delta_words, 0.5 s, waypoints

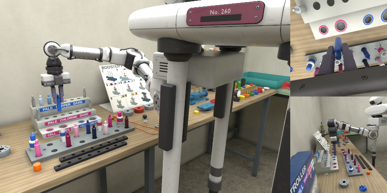R -387 278 900, 1 100 -1, 77 0 64, 17. Base. Camera 1292, 0 28 96, 100 0 0

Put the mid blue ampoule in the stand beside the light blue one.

R left 32 up 21 away 142 cw 1 close 3 B500500500
